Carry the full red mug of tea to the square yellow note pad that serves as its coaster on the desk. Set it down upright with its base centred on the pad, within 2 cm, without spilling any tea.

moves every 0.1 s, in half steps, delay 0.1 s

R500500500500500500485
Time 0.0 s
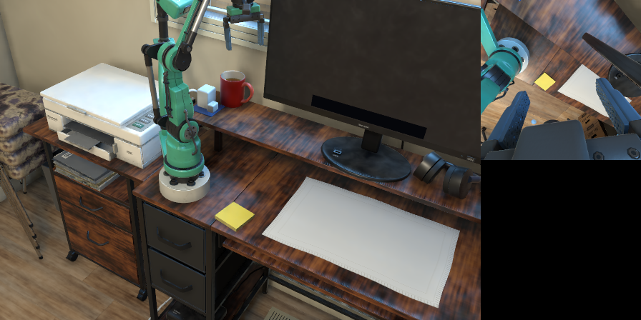C536 R509620536509599495595493531076

R500502502500506500500
R497506508500514502500
R494512515499530506500
R491520523501546508500
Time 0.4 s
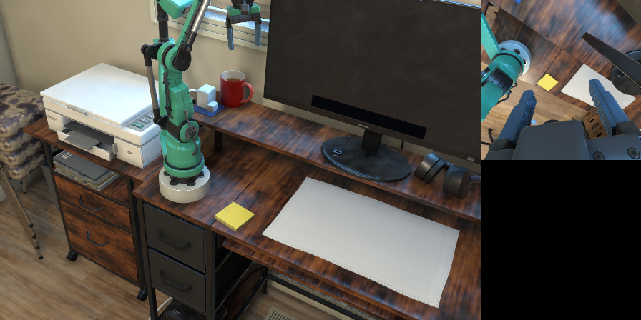C536 R509621537508600494597493525061

R490526529501558508500
R489528533503564510500
R491528535503566510500
R491528535505566509500
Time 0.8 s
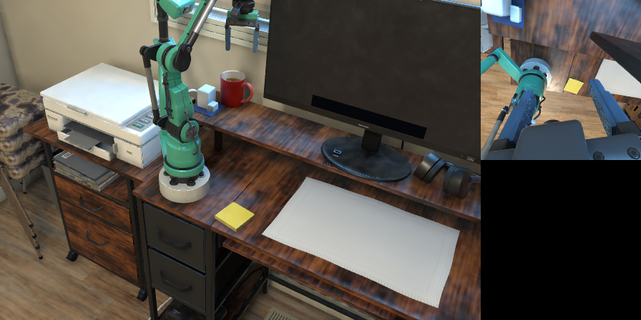C536 R507626543499600494599500484061

R491528535507566509500
R493528533507566509500
R497528536507566509500
R497528536509566507500
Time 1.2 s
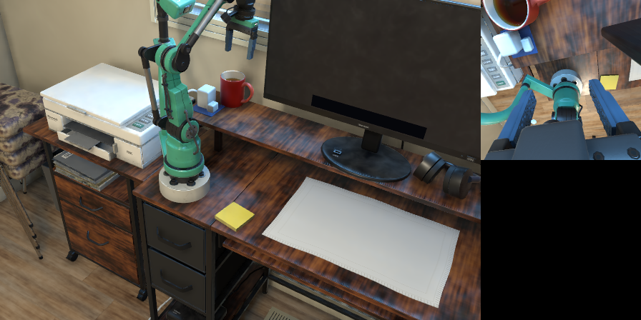C536 R506631549492600499584507446061

R499528534509566505500
R501530535510566503500
R503530535512568504500
R503530533514566502500
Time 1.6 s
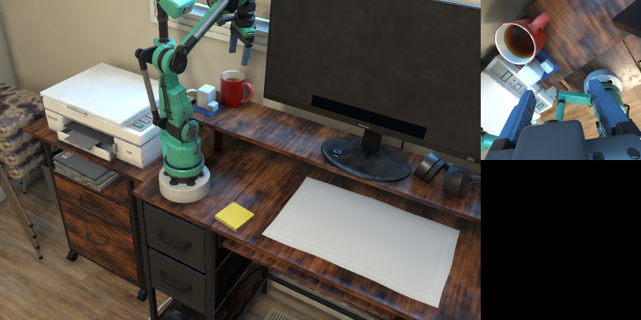C536 R505638557490599512545515412061

R505532533514566502500
R507532533512566500500
R511536534512568498500
R512536532513566496500
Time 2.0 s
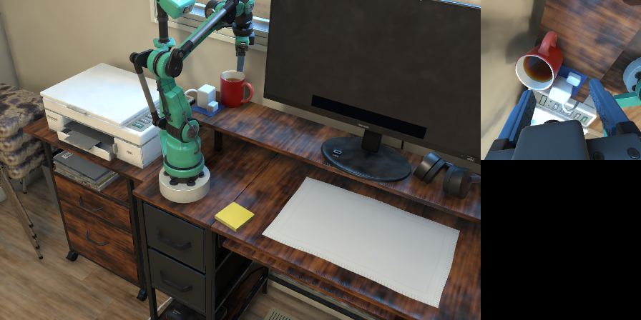C536 R507645564498597524500524403061

R512538530513562496500
R510538526511556495500
R509534521509544495500
R508528515507530497500
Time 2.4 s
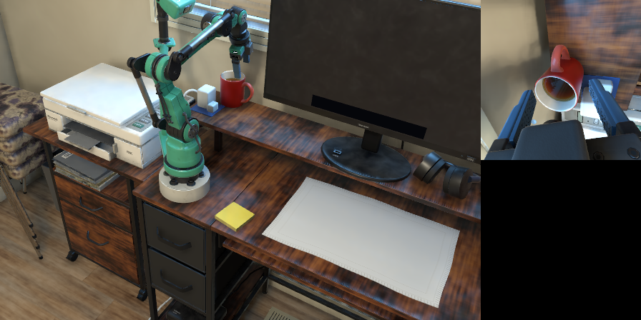C536 R509653570513595529462532413061

R505518507504516499500
hold
hold
R500502502
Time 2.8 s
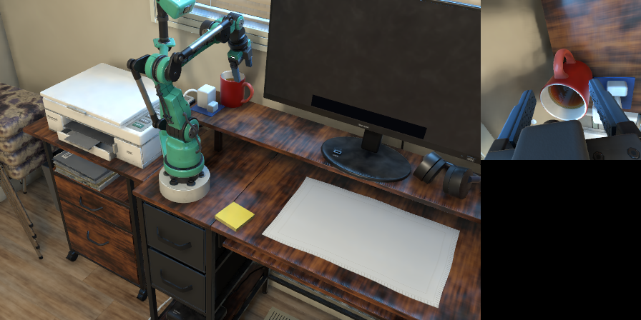C536 R510656571517594530453535419061

R503516507
R507532511
R510552518
R511566522
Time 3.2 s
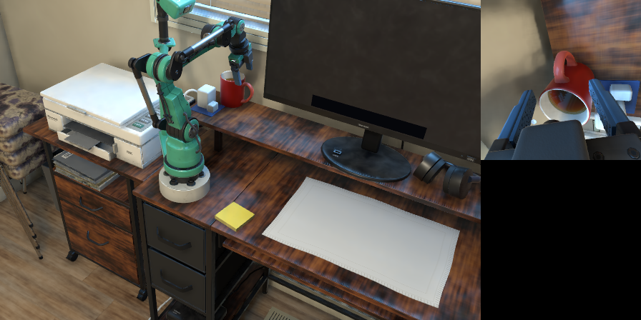C536 R511659573517594530454534418061

R511568522
R511562520
R508542515
R505526509
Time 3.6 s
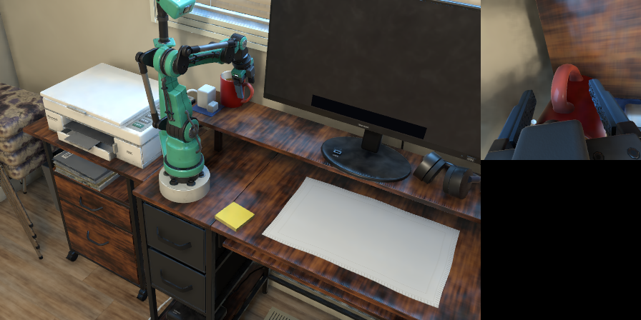C536 R513673577517594530454534418061

hold
hold
R500500500
hold
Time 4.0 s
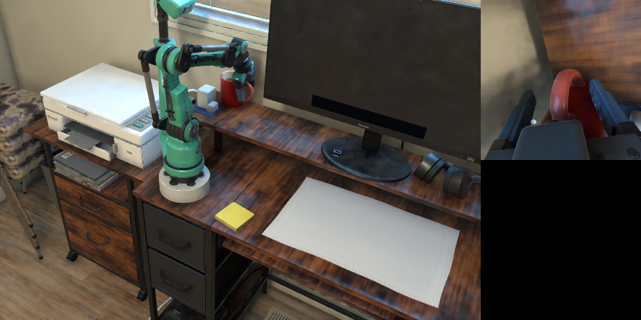C536 R513675578517594530454534418061

R500500500498500500460
R500500500498500500460
R500500500500500500460
R500500500500500500460
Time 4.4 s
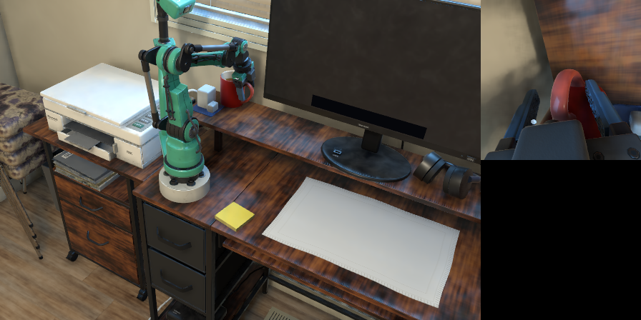C536 R513676578517594529454534418042

R500500500500500500469
hold
hold
hold
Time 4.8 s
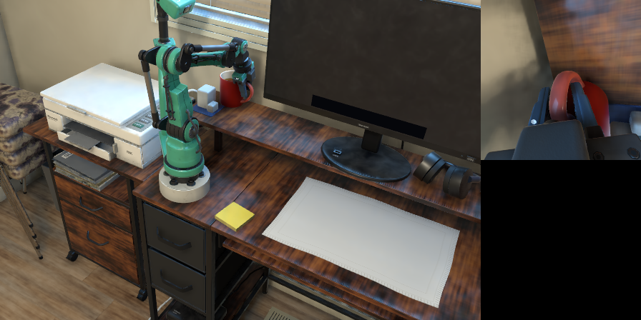C536 R514676578517594530454534418022

hold
hold
R500492500
R500484500
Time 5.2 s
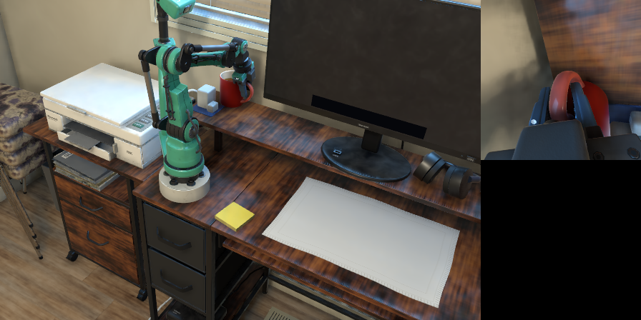C536 R514676578517594530454534418021

R500474502
R498472500
R498476500
hold
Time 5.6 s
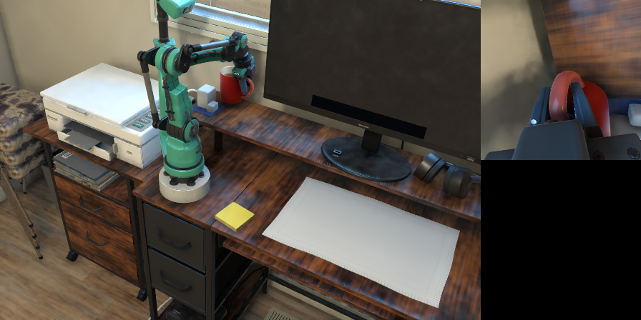C536 R513671578517594529454534418021

hold
hold
R505492493
R512484484502502502500
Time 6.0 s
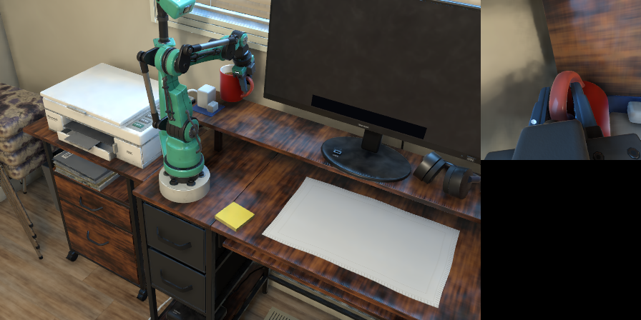C536 R513670578517594529454534418021

R519472466502506502500
R519462450502510502500
R508458430500512502500
R494458416500512500500
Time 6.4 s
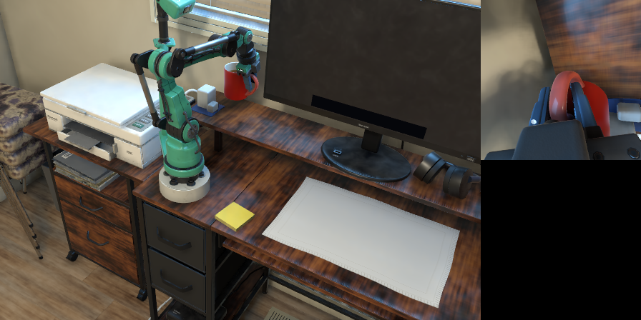C536 R517664570518594529450534421021

R483470407500510500500
R480482402500508500500
R484496399500506502500
R492504400500506502500
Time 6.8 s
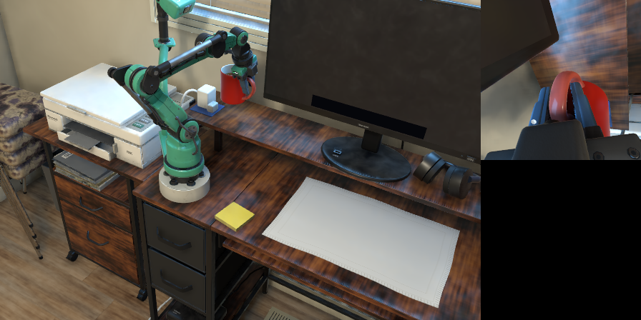C536 R514659551520594528445534424021

R501512397
R508518400
R514522401
R518526404502502500500
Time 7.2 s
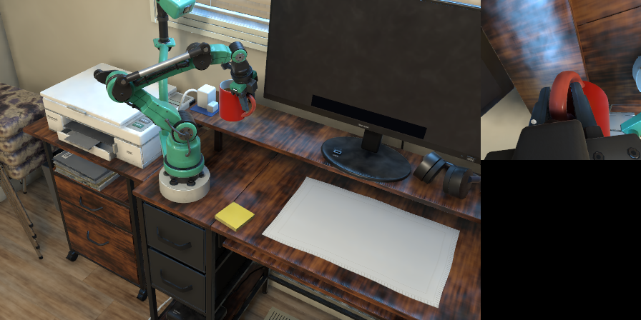C536 R515663530520594527444534425021

R520530404
R519534406500504502500
R517538406
R513542409500504502500
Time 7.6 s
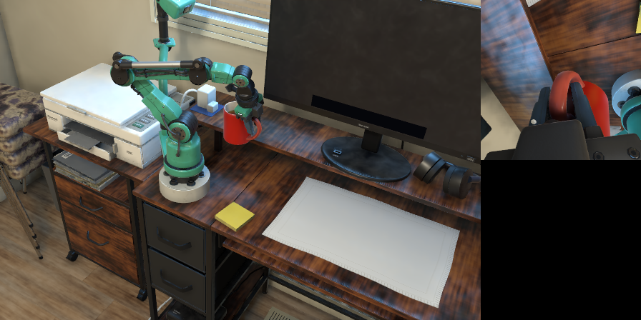C536 R518668513521594527443535426021

R507546408
R503548409500504502500
R498552413500504502500
R494556412500506502500
